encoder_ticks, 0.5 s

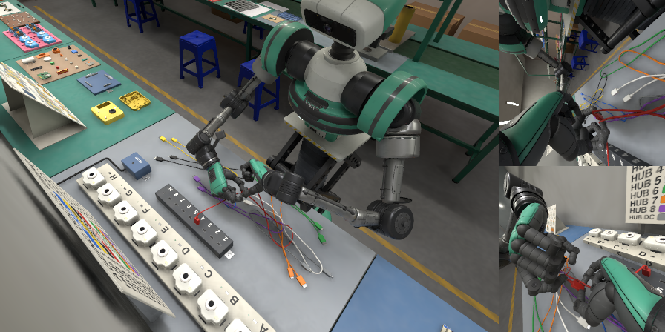R joints 29 25 -32 99 87 -69 7, 405 31 95, -56 60 -57, 73 68 0, 2, tips 18 35 106, 18 58 108, 6 45 63, -11 42 56, -22 42 51. L joints 32 35 -28 116 90 -81 -103, 411 30 148, 45 -51 -73, 74 67 -1, 13, tips 18 -27 106, 18 -67 108, 7 -44 74, -10 -40 66, -21 -39 60. Torso joints 274. Base. Camera 748 404 796, -46 -49 -74, -77 64 6
2373,2335,1681,3174,3035,1265,2132,2,18,35,106,18,58,108,6,45,63,-11,42,56,-22,42,51,2413,2445,1730,3368,3076,1130,875,13,18,-27,106,18,-67,108,7,-44,74,-10,-40,66,-21,-39,60,274,0,0,2048

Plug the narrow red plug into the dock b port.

2372,2336,1681,3176,3034,1266,2133,0,20,52,96,22,41,97,6,44,63,-11,43,56,-21,41,52,2349,2454,1741,3389,3051,1189,867,13,18,-27,106,18,-67,108,7,-44,74,-10,-40,66,-22,-39,60,274,0,0,2048
